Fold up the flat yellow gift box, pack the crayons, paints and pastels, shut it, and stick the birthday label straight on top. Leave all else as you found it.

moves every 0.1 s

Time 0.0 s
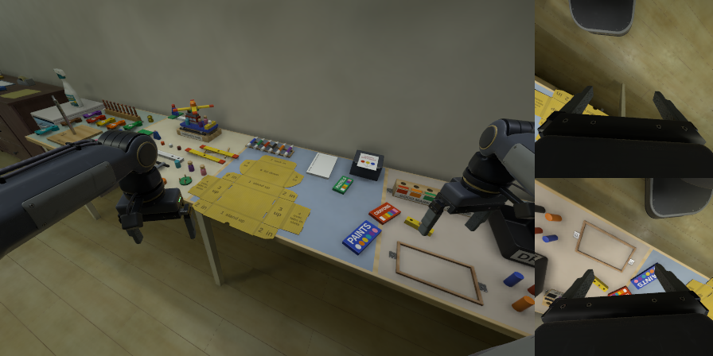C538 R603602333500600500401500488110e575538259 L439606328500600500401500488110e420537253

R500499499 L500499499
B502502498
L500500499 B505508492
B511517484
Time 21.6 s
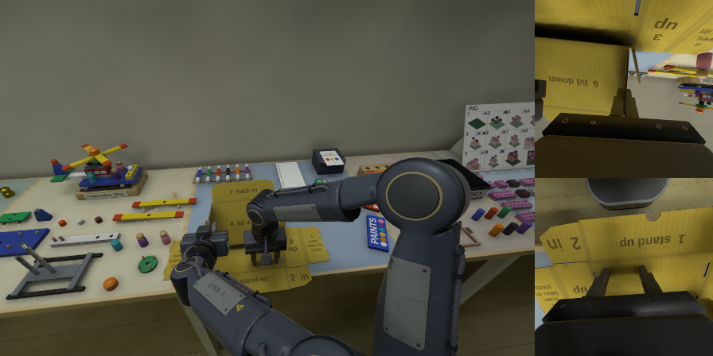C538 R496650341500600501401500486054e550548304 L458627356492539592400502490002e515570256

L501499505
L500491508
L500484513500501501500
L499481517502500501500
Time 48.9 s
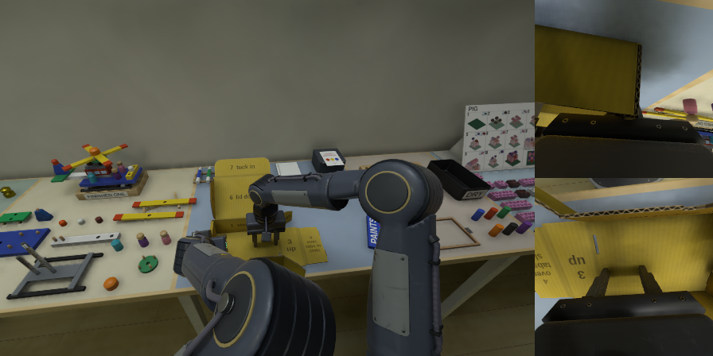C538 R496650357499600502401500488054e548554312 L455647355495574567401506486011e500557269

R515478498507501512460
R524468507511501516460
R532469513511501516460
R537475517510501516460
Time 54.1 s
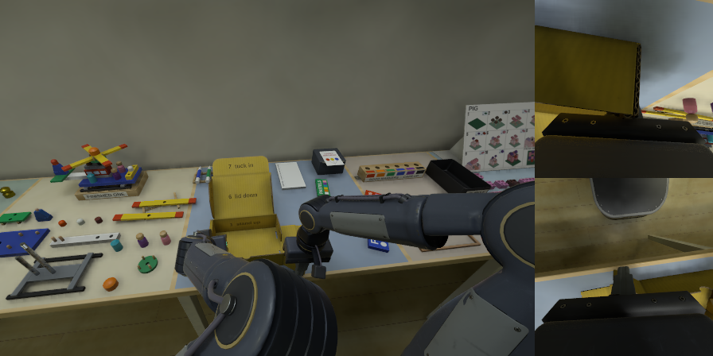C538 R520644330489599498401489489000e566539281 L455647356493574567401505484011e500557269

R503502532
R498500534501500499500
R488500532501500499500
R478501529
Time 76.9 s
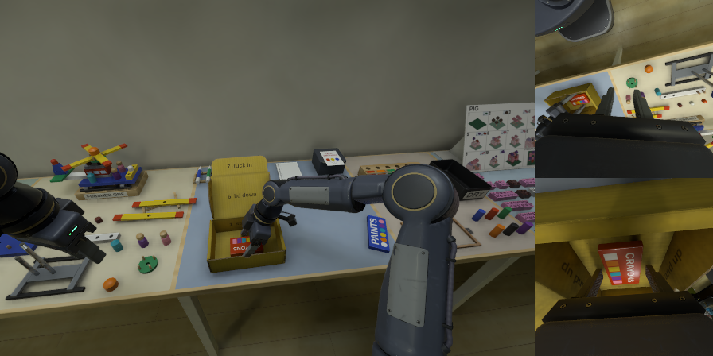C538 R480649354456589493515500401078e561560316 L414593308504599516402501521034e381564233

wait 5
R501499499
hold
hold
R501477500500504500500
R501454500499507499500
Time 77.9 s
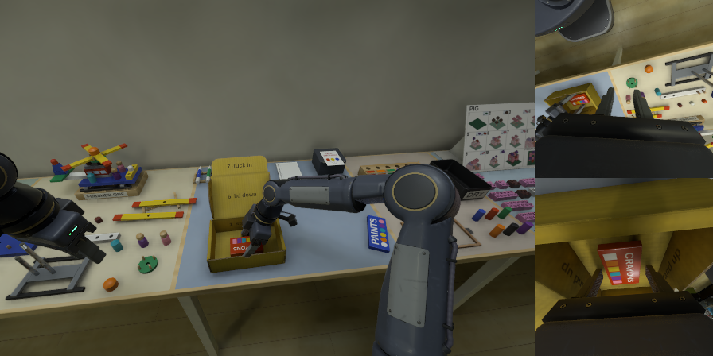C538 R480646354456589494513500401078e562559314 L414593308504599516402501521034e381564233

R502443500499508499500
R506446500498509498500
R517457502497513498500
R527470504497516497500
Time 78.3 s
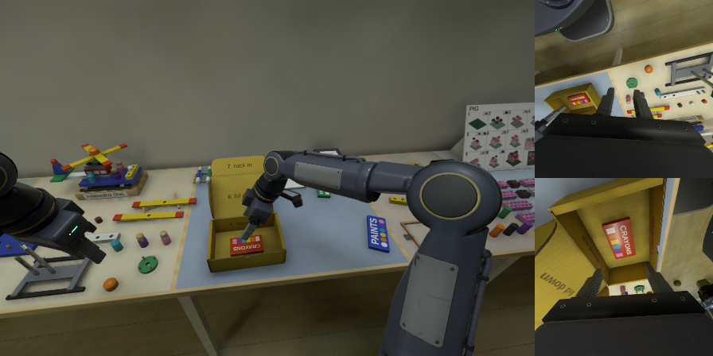C538 R483624354458591498498497400078e563550303 L414593308504599516402501521034e381564233

R535484505496517497500
R539493505496518497500
R540499505496518497500
R540500505496517497503
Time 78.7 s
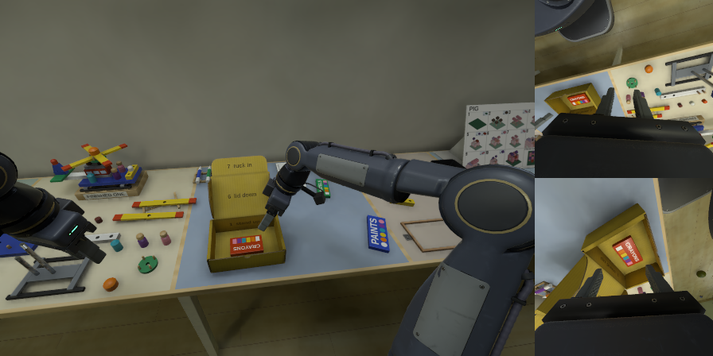C538 R499620357462592503472492404078e568546295 L414593308504599516402501521034e381564233

R541500505496517497500
R542500504496518496500
R540500504496518496500
R540500505497517496500
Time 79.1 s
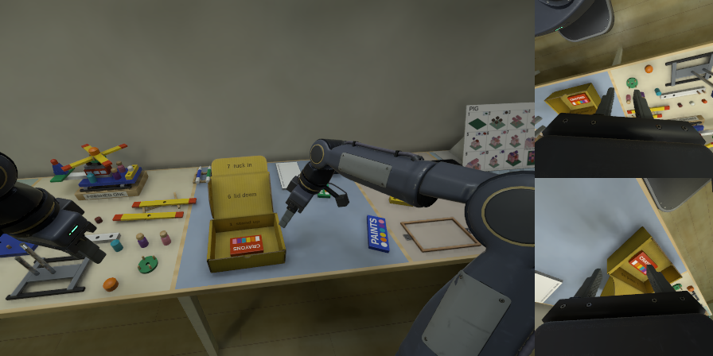C538 R516620359468594507448489415081e571544289 L414593308504599516402501521034e381564233

R541500505497518496500
R541500504496518497500
R541500505496518497500
R541500505496518496500
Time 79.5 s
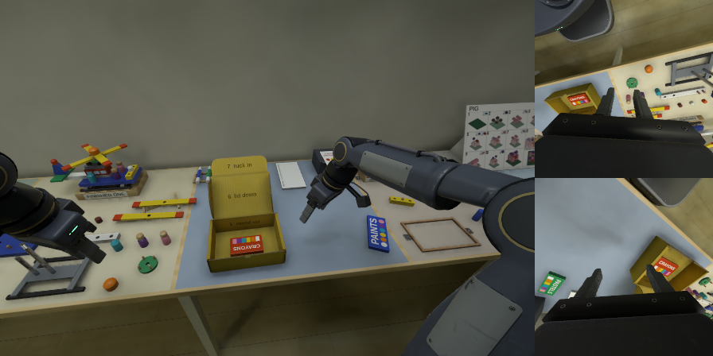C538 R533620362475596510427487433081e573543285 L414593308504599516402501521034e381564233

R540500504497517496500
R541500504497517497500
R541499504496518497500
R541499504496518496500
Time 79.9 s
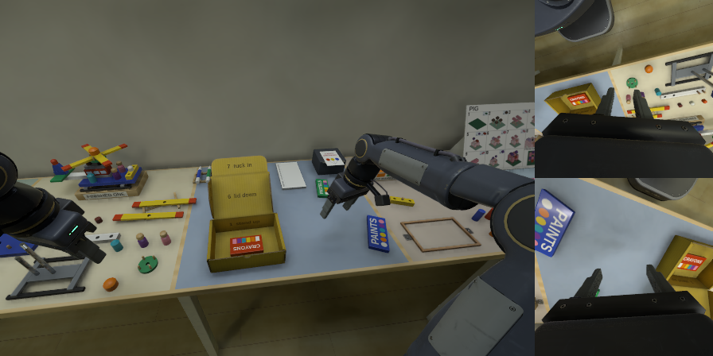C538 R548620364481598510413488452081e575543284 L414593308504599516402501521034e381564233

R541500504496518496500
R540500503497517497500
R540500503497517497500
R541499504496518496500
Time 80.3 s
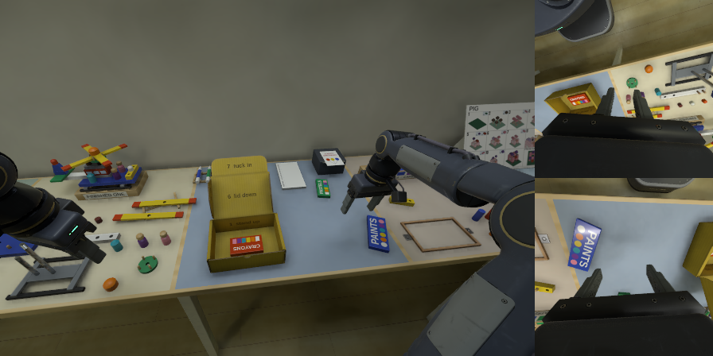C538 R567620366489599509402491480081e576544285 L414593308504599516402501521034e381564233

R541500504496518496500
R540501503496518496500
R536504502497518497500
R531508502497518497500
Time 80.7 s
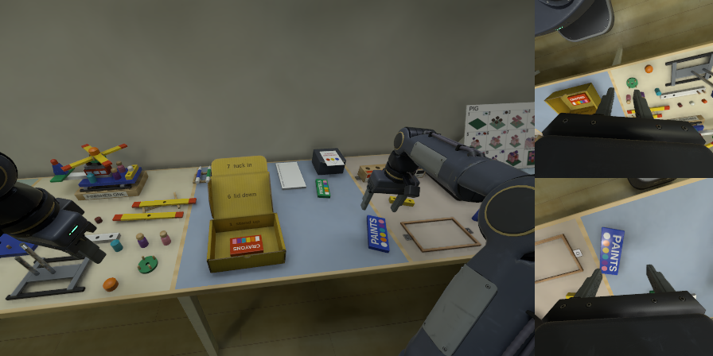C538 R584621368496600504400495507081e577546289 L414593308504599516402501521034e381564233

R522518501496518496500
R512525500496516496500
R504518499498510498500
R502506499
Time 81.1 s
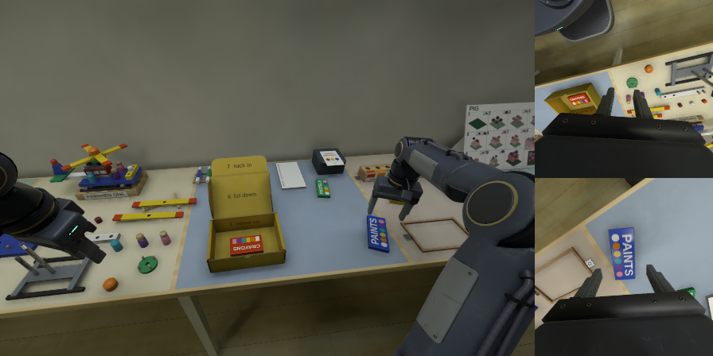C538 R590629368501600500404501529081e577549294 L414593308504599516402501521034e381564233

hold
hold
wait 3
R499500499
hold
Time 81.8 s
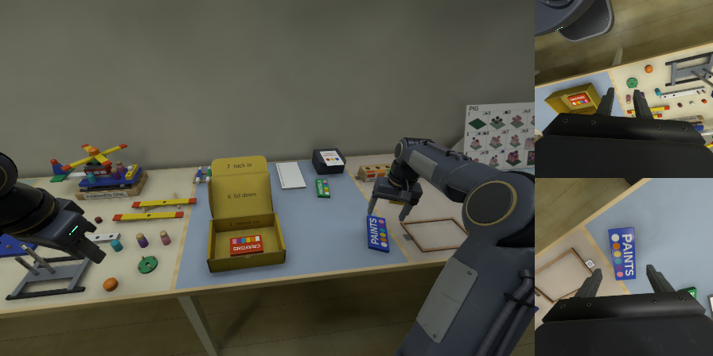C538 R590629368501600500404501529081e577549294 L414593308504599516402501521034e381564233

hold
hold
R500518499500500500497
R500537498500500500496
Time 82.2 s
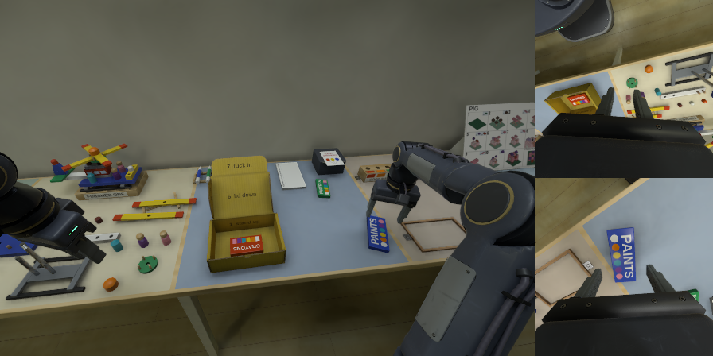C538 R590634368501600500404501529081e577549295 L414593308504599516402501521034e381564233

R501545498500500501500
R501540498
R500528499
R500516499
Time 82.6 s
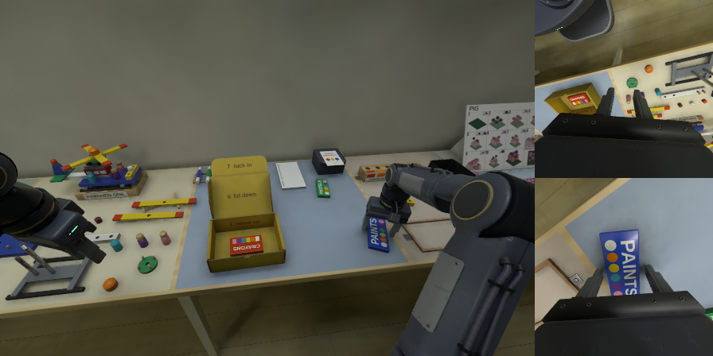C538 R590649368500600500404500529077e578553300 L414593308504599516402501521034e381564233

R500506499
hold
R500499499
R500499499500500500497
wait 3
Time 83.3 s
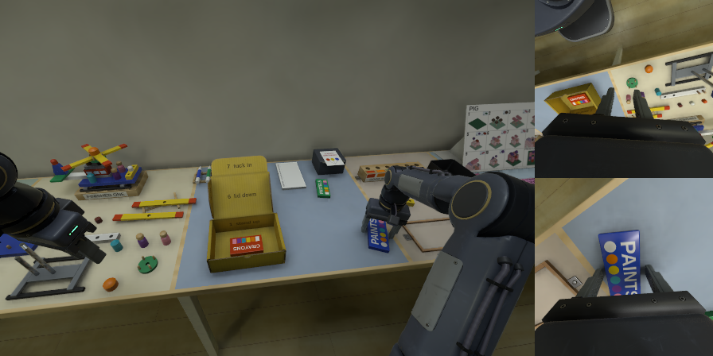C538 R590650368500600500404500529077e578554300 L414593308504599516402501521034e381564233

R500499499500500500496
R500499499500500500497
hold
R500500500500500500497
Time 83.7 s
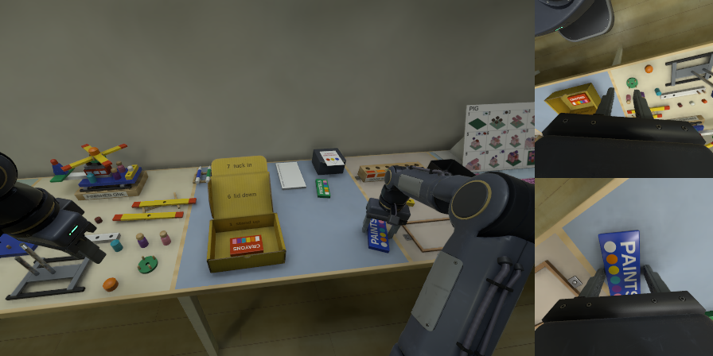C538 R590650368500600500404500529071e578554300 L414593308504599516402501521034e381564233

hold
R500499499501500500497
hold
R501499499500500500497
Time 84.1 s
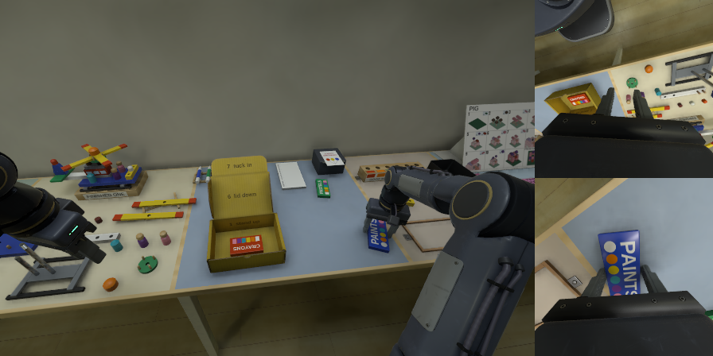C538 R590650368500600501404500529065e578553300 L414593308504599516402501521034e381564233

hold
R500500499500500500497
hold
R500500499500500500497
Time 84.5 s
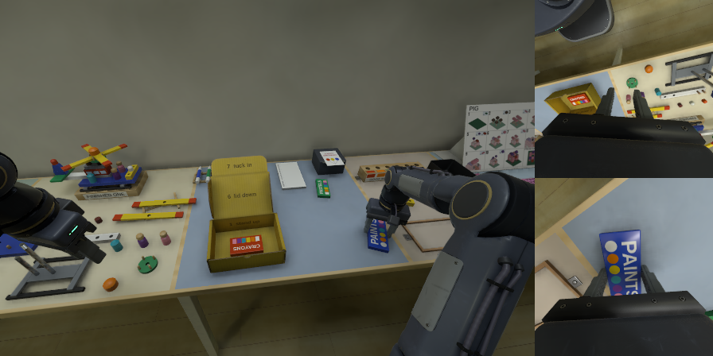C538 R590650368500600500404500529060e578554300 L414593308504599516402501521034e381564233

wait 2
R500500499500500500496
R500496499500500500508
R500476500500502500500
R500454500500503500500
R499443499500504500500
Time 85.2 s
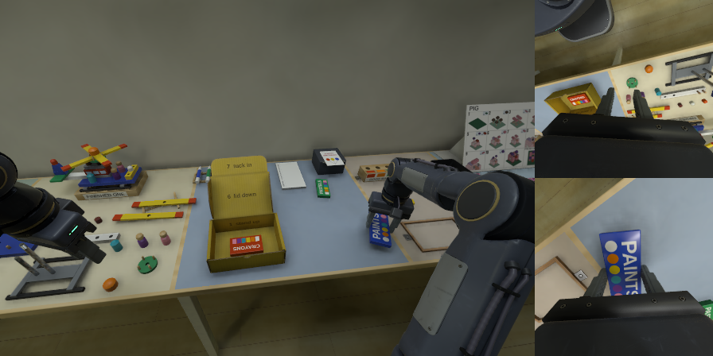C538 R590641368500600500405500531059e577551297 L414593308504599516402500521034e381564233

R495444499500506500500
R480455497500509500500
R464466495500512500500
R453482494500513500500
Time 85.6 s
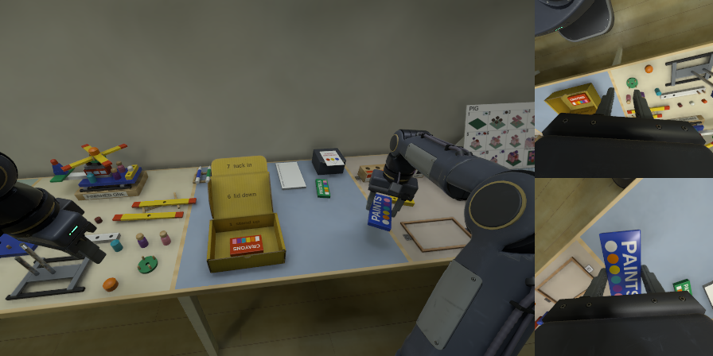C538 R582622367500600500410500543060e574546291 L414593308504599516402500521034e381564233

R447493493500513500500
R444499493500514500500
R444499492500515500500
R445499492500514500500
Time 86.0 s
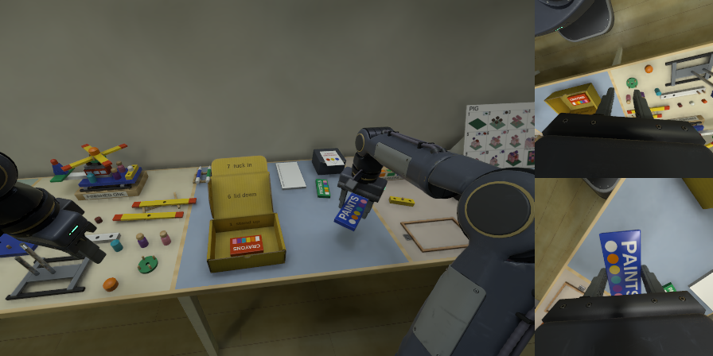C538 R559620364501600500421501561060e568543288 L414593308504599516402501521034e381564233

R445499493500514501500e489499502
R444499493500514501500
R446499493500514500500
R445499493501514500500
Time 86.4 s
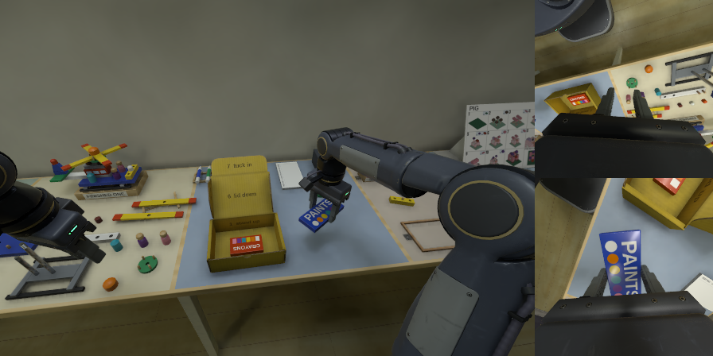C538 R535620361501600500435501576060e561542290 L414593308504599516402501521034e381564233

R445499492501515500500
R445499492500515501500
R444499493500514501500
R444499493500514500500
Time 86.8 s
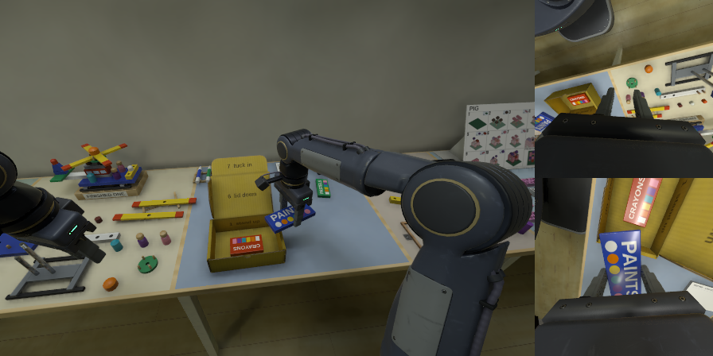C538 R511620358500600500452500588060e551542293 L414593308504599516402501521034e381564233

R445499492500515500500
R445500492500515501500
R450504493500514501500
R462516495500514500500
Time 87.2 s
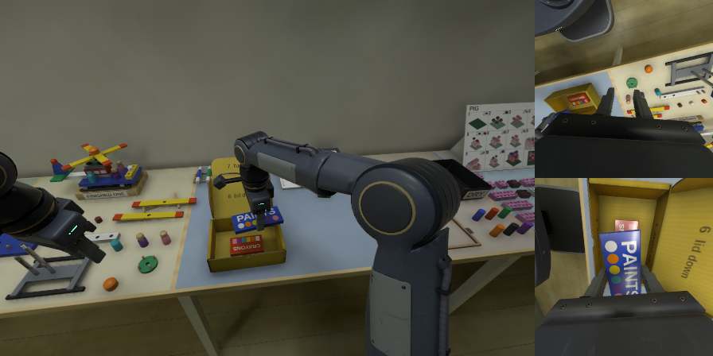C538 R488621355500600500472501596060e538544297 L414593308504599516402501521034e381564233

R476526496501513500500
R490520498501509501500
R498507499
R501499499500500500500
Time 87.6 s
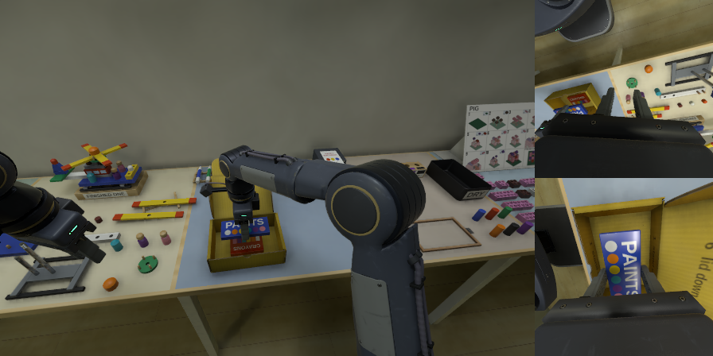C538 R482628354500600500485500599060e532546299 L414593308504599516402501521034e381564233

hold
hold
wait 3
R502499500
hold
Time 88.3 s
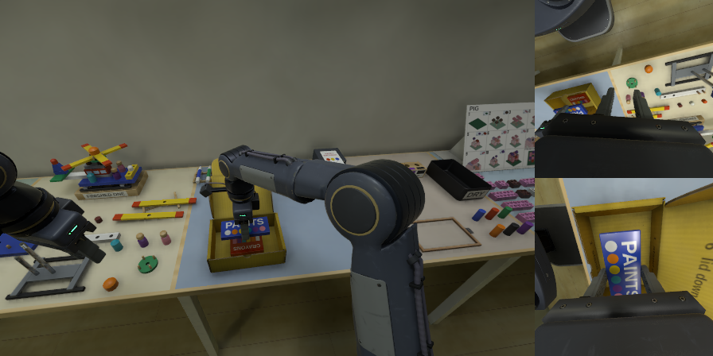C538 R482628354501600500485500599060e532546299 L414593308504599516402501521034e381564233

R502499499
hold
hold
R500514499500500500490
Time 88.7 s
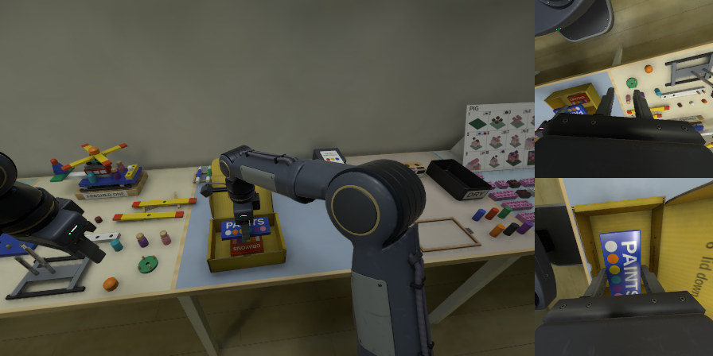C538 R482629354501600500485500599060e532546299 L414593308504599516402501521034e381564233

R500529499
R501536499
R502531499
R502523499
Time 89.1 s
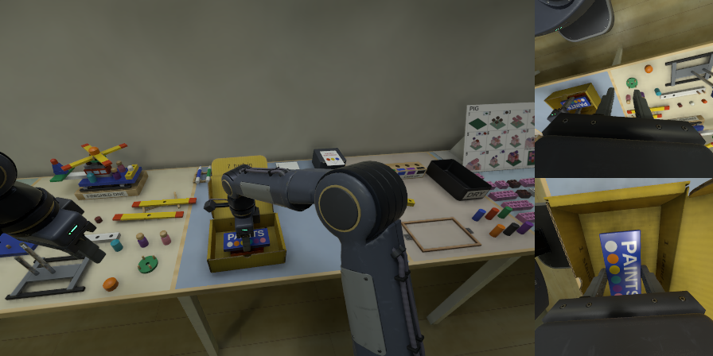C538 R482643354501600500485500599059e529549302 L414593308504599516402501521034e381564233

R501514499500500501518
R501507499
hold
hold
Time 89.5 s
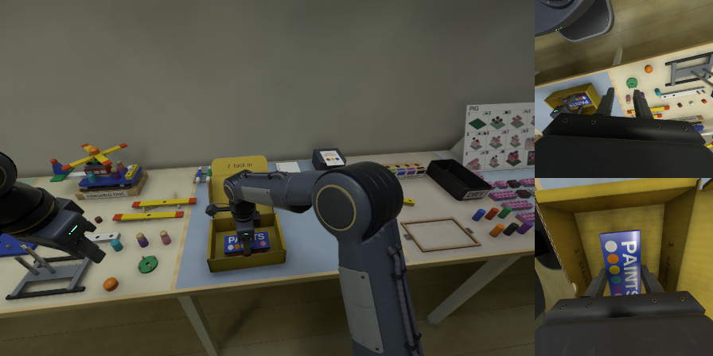C538 R482646354500600500485500599065e529550303 L414593308504599516402501521034e381564233

hold
hold
hold
hold
R500476500501499499500
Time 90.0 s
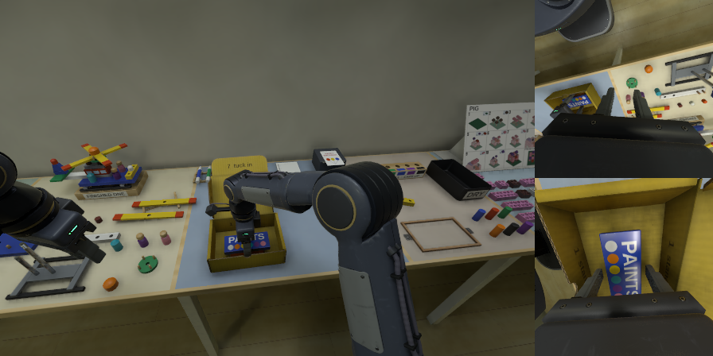C538 R482646354500600499485501599077e529550303 L414593308504599516402501521034e381564233

R500453500501497499500e510489489
R501441500501497499500e512488487
R502444499501497499500
R502446493502495499500
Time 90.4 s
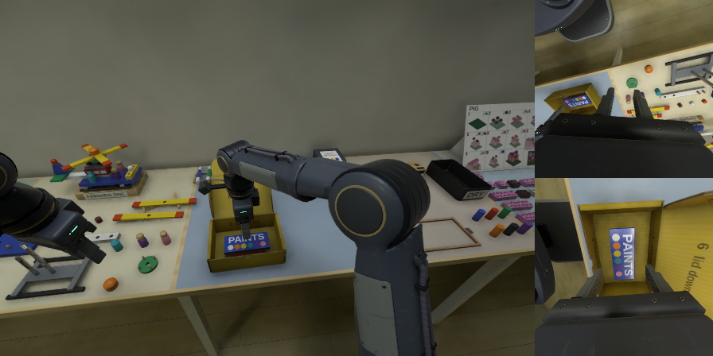C538 R482622354502600502480499598077e533546298 L414593308504599516402501521034e381564233

R503450485502493499500
R506465470502491498500
R509481459503489497497
R517491463504486496500
